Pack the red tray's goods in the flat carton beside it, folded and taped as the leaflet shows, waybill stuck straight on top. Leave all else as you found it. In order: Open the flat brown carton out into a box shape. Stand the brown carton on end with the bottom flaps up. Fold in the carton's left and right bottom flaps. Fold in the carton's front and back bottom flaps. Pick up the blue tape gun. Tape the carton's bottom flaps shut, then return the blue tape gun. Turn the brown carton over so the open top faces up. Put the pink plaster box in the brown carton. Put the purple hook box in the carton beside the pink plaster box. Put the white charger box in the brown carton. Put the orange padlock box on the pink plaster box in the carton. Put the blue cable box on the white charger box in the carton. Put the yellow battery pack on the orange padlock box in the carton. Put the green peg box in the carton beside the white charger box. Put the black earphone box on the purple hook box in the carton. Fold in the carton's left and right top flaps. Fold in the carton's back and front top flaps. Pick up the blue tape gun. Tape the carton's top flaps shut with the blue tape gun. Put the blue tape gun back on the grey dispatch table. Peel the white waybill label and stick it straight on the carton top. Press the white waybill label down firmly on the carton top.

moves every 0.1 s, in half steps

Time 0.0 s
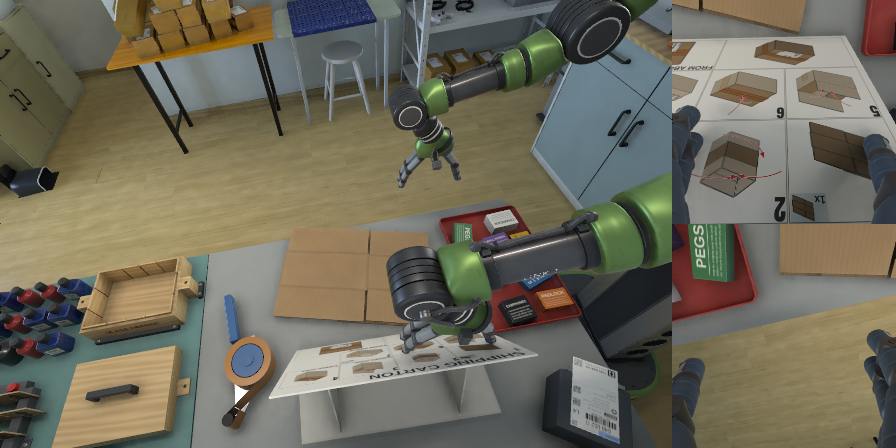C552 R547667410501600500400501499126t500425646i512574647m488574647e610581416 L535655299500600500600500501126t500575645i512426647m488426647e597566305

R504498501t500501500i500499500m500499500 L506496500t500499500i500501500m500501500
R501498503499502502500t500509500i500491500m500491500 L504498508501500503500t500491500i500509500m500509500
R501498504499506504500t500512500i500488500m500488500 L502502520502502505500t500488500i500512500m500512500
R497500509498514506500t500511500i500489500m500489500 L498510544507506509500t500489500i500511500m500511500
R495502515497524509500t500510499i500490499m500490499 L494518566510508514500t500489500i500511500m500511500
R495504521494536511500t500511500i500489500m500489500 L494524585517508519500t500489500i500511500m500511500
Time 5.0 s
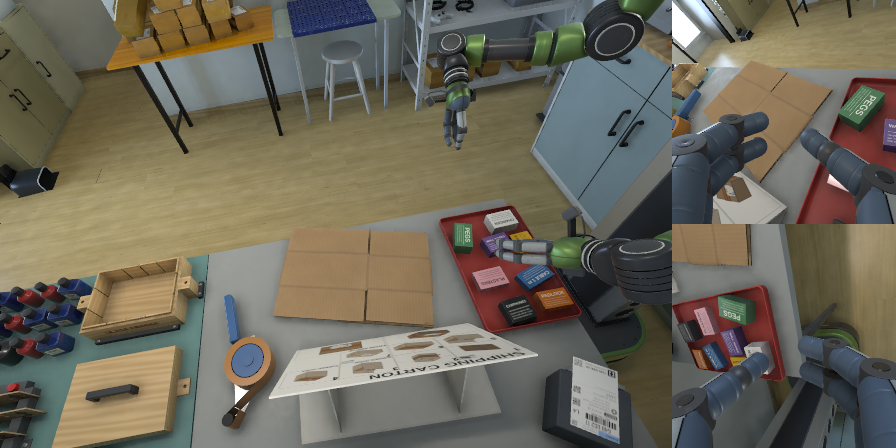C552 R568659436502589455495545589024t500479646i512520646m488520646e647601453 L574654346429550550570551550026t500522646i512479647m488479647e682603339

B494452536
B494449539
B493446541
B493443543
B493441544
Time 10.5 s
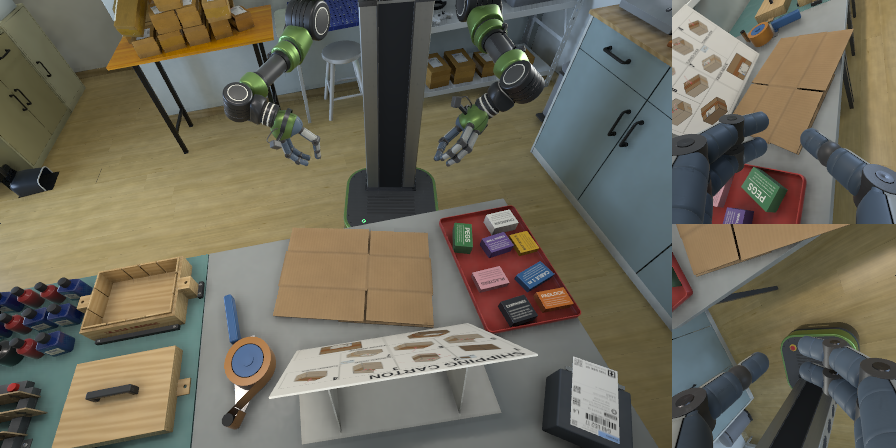C552 R466659430544589490413545518024t500479646i512520646m488520646e470601511 L555654413434550444470551581026t500522646i512479647m488479647e590603515

B559487500
B559487500
B559487500
B559487500
B558487500
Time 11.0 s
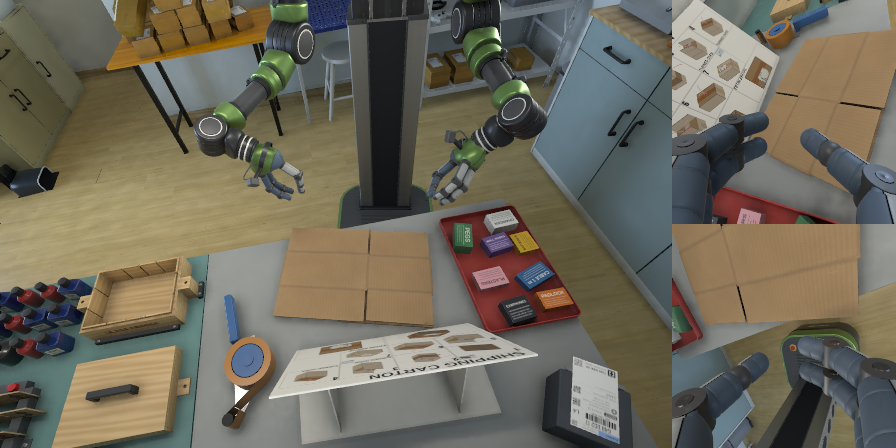C552 R456659398544589490413545518024t500479646i512520646m488520646e461601479 L544654381434550444470551581026t500522646i512479647m488479647e580603483

B555488501
B552488501
B549489500
B545490500
B540491500
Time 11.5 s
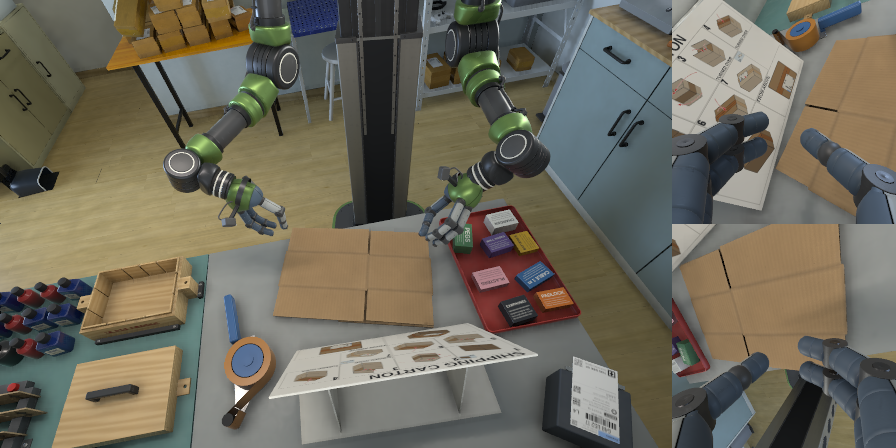C552 R447659371544589490413545518024t500479646i512520646m488520646e452601452 L536654354434550444470551581026t500522646i512479647m488479647e572603456

B534492500
B529494500
B523496500
B516497500
B509498500
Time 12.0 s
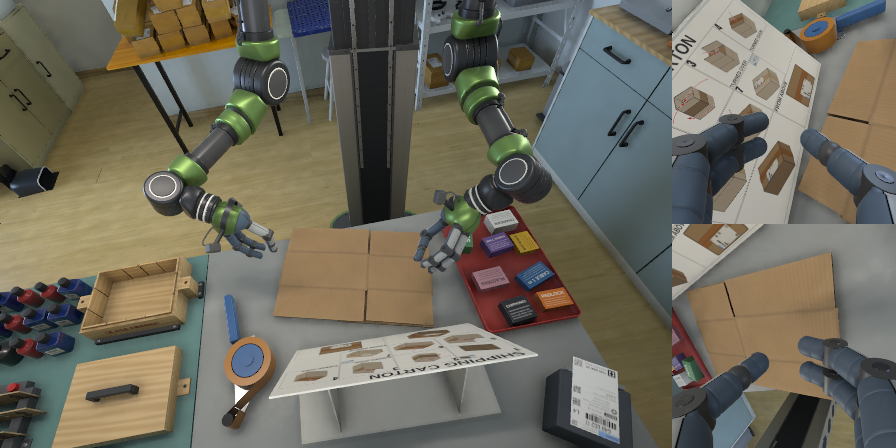C552 R443660357544589491413545518024t500479646i512520646m488520646e448601438 L531654340434550444470551581026t500522646i512479647m488479647e567603442

hold
hold
hold
R502506501e498506495 L502506501e500506494
R501522498e498520495 L501522498e499522496
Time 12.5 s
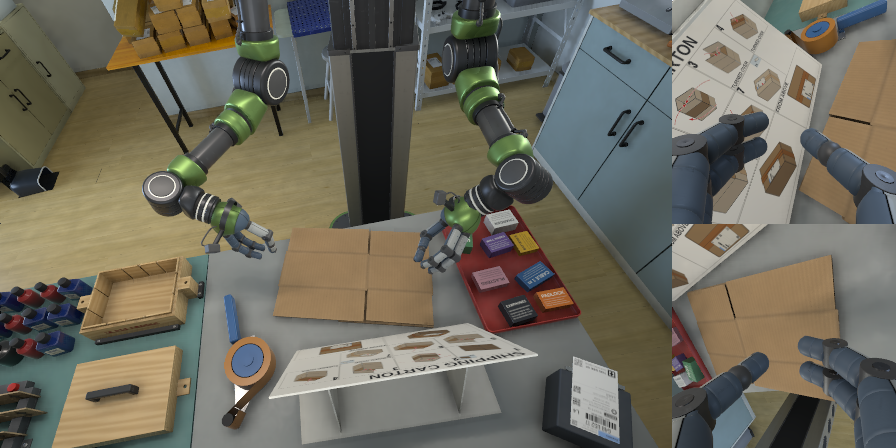C552 R443659357544589490413545518024t500479646i512520646m488520646e447602437 L531654340434550444470551581026t500522646i512479647m488479647e567603441

R501540498e499538497 L501540498e501538496
R500552500e499550497 L500554500e501550498
R499556502e498554499 L499556502e501554498
R501550504e500554500 L501550504e500554500
R501534504e500542500 L501534504e500542500
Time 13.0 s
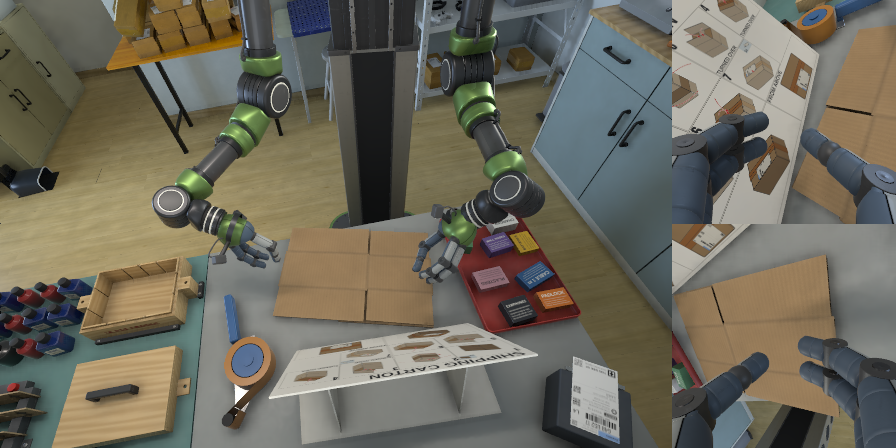C552 R443670356544589490413545518024t500479646i512520646m488520646e447611437 L531664339434550444470551581026t500522646i512479647m488479647e567613441

hold
hold
hold
hold
R499508504 L509510505504500499500
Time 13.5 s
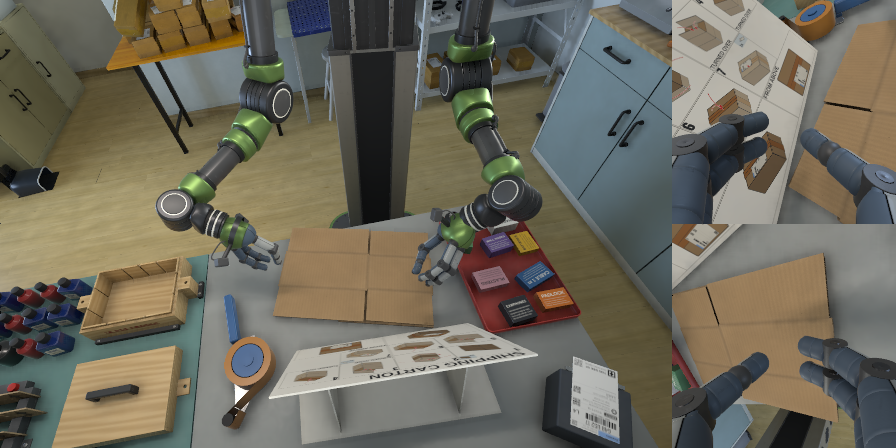C552 R443672356544589490413545518024t500479646i512520646m488520646e447614437 L531667339434550444470551581026t500522646i512479647m488479647e567616441

R497518508 L518524510509500499500
R496534511 L531546519515502499500
R494548517500502500500 L541566527522502497500
R495562521 L552582533528502497500
R494568523500502500500 L559592537533502497500
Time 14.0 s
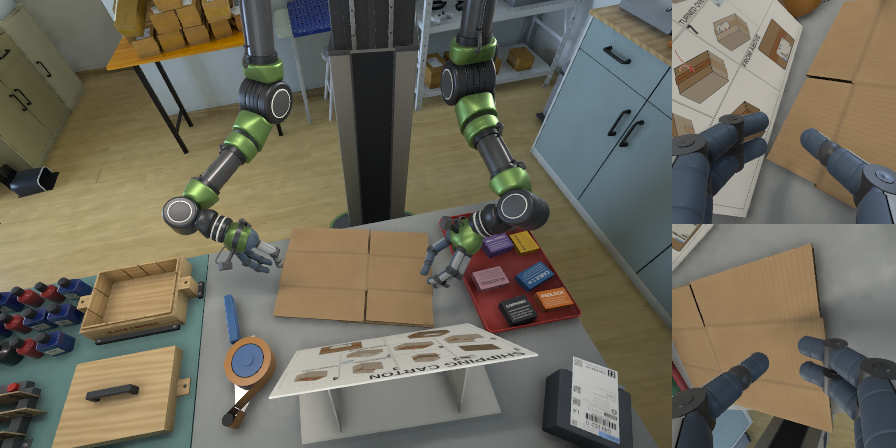C552 R442681359545589490413546519024t500479646i512520646m488520646e447614437 L539679344434558453472539587026t500522646i512479647m488479647e568615438

R492568523500502500500 L561592538535502495500
R493564521 L558586535531502496500
R494552517499502502500 L545568528527502497500
R495538513 L533550522518502496500
L520528515511502498500
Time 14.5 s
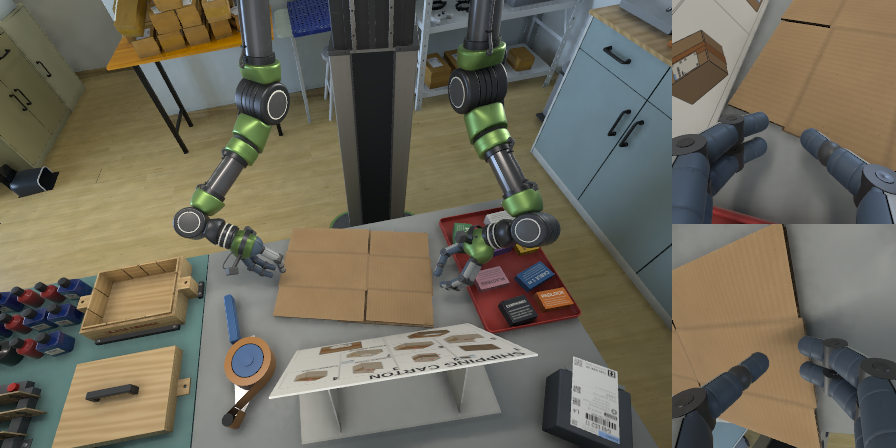C552 R440692362544589489413546520024t500479646i512520646m488520646e445613436 L549694350434567465474523594026t500522646i512479647m488479647e570614428

R498510506 L510512508
hold
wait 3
R501498503
L500498500
L501498498
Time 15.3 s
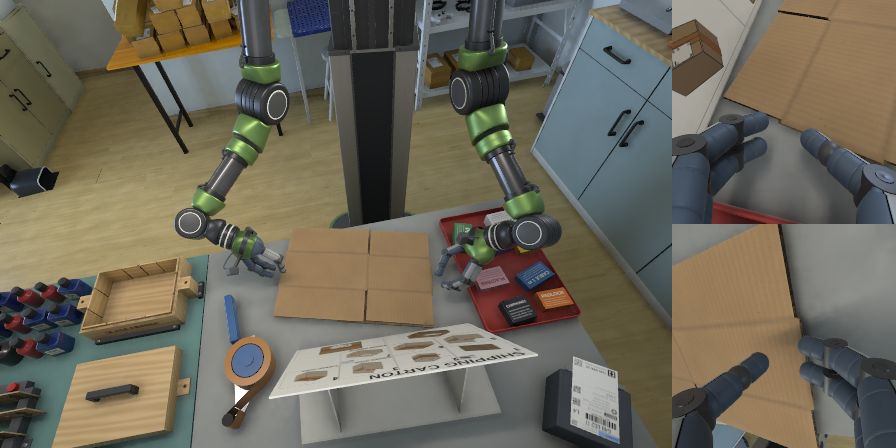C552 R440693363544589489413545520024t500479646i512520646m488520646e445613436 L549695350435568467474521594026t500522646i512479647m488479647e571614427

hold
L500500500
hold
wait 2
R499502502 L499500502
R499506502 L499506502
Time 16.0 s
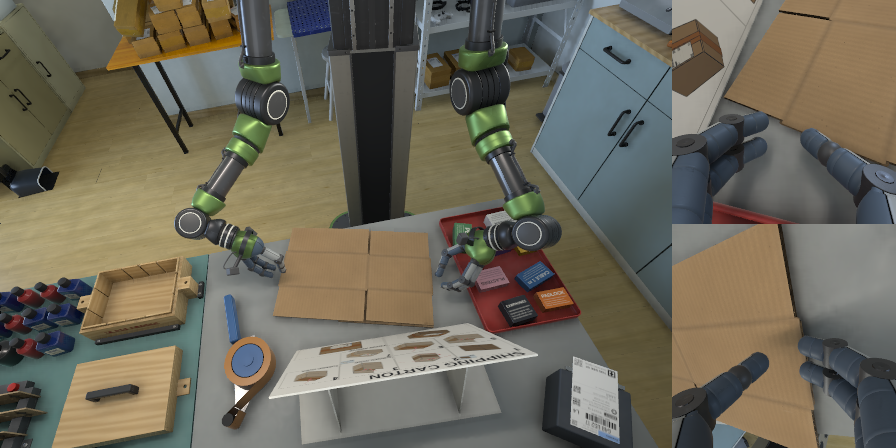C552 R440693363544589489413545520024t500479646i512520646m488520646e445613436 L549695350435568467474521594026t500522646i512479647m488479647e571614427

R499510502 L499510502
R502512501 L499512502
R502514501 L499512502
R502514501 L500512500
R499514502 L501514503
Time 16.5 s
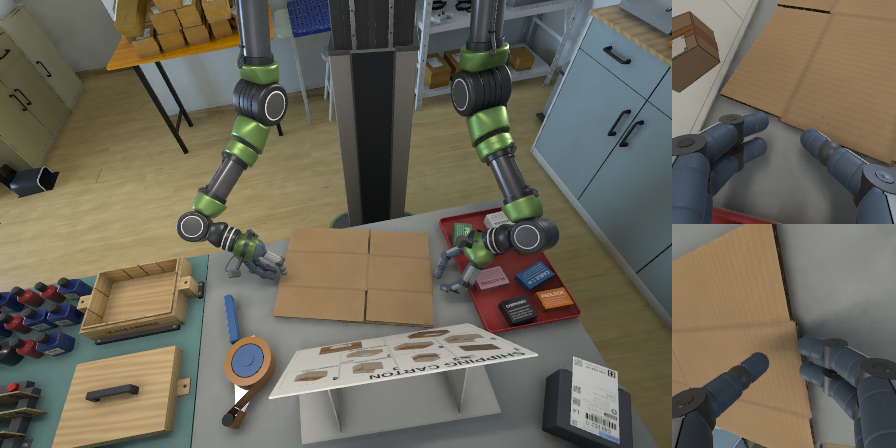C552 R440696363544589489413545520024t500479646i512520646m488520646e444613434 L549698350434568467474521594026t500522646i512479647m488479647e571614425

R499512502 L501514503
R499512502 L499514502
R501514503 L499514502
R501514503 L499512502
R501514503 L499512502
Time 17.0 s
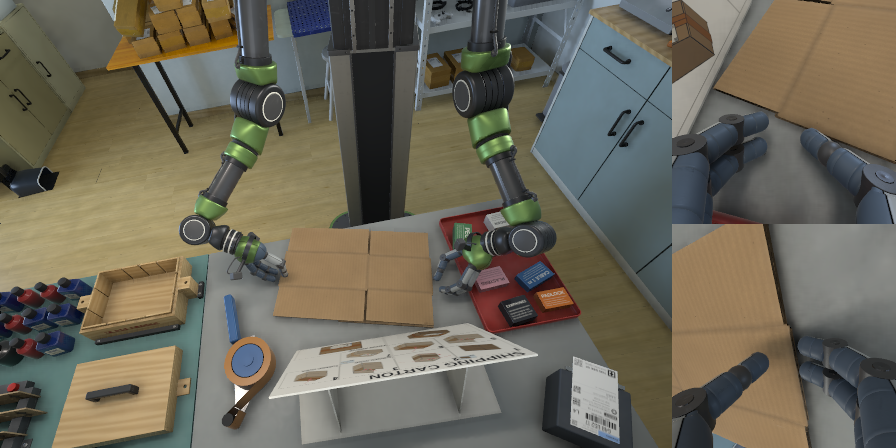C552 R440699363544589489413545520024t500479646i512520646m488520646e443612433 L549701350434568467474521594026t500522646i512479647m488479647e572613423

R501514503 L500512500
R499514502 L500514500
R500514500500502500500 L499514502
R499498502500500500500 L499498502
R502494501 L502498501
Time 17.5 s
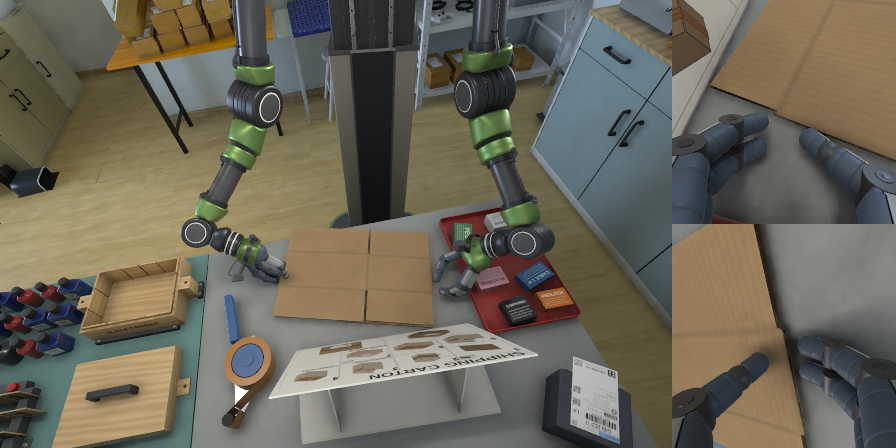C552 R440701363544589489413546520024t500479646i512520646m488520646e442612431 L549702350434568467474521594025t500521645i512479647m488479647e572613421

hold
hold
hold
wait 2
R502498501500502500500 L497500503
R504500499 L495500502
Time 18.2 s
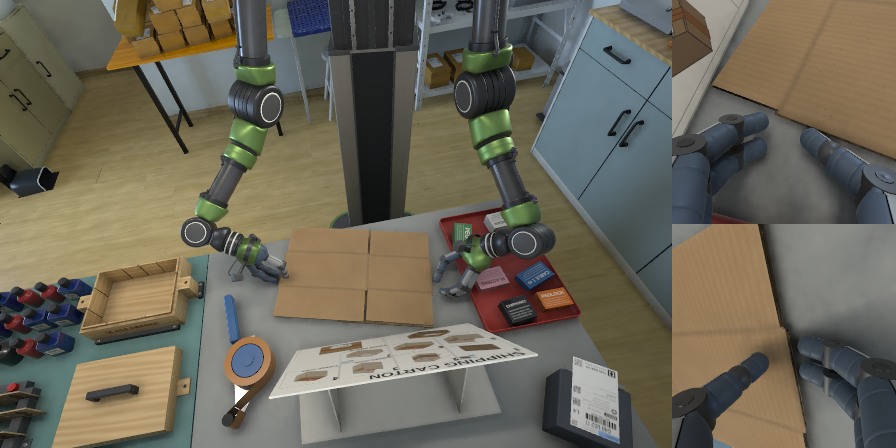C552 R440701363544589489413545520024t500479646i512520646m488520646e442612432 L549702350435568467474521594026t500522646i512479647m488479647e572613422

R509500499 L490502505
R515500501 L485502506t500501500
R517498500 L481504506
R519496500 L478504507501500498500
R517494500 L481504506t500503501
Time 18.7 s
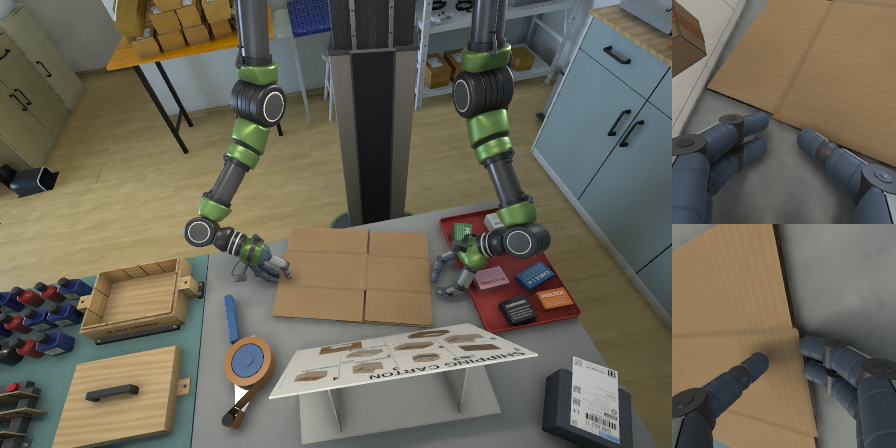C552 R443700362544589489413545521026t500479646i512521647m488523647e443612433 L546703350435568467474521594022t500518644i512479647m488479647e571613423

R519490500 L481504506t500506502
R516488501501500498500m500493499 Lt500508503
R516484501i500494499m500490498 L486504504t500511503
R514486503i500491498m500486498 Lt500513504
R512488502i500489498m500484497 L487506502499500502500t500514504
